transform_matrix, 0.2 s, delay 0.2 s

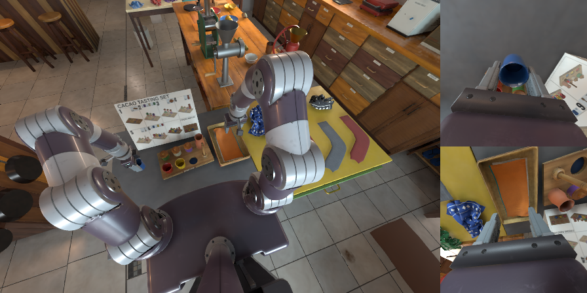R 415 -215 232, 16 0 -99, 0 100 0, 60. L 418 307 123, 1 1 -100, 100 8 1, 55. Base. Camera 6 -19 845, 47 -15 -87, -30 -96 0
right matrix: -0.987 0.002 0.158 0.415 0.001 1.000 -0.002 -0.215 -0.158 -0.002 -0.987 0.232; gripper: 0.060
left matrix: -0.081 0.997 0.007 0.418 0.997 0.081 0.010 0.307 0.010 0.008 -1.000 0.123; gripper: 0.055
base: 0.000 0.000 0.000

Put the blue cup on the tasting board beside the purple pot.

right matrix: -0.987 0.002 0.158 0.415 0.001 1.000 -0.001 -0.215 -0.158 -0.001 -0.987 0.232
left matrix: -0.080 0.997 0.005 0.413 0.997 0.080 0.004 0.252 0.004 0.006 -1.000 0.126; gripper: 0.050
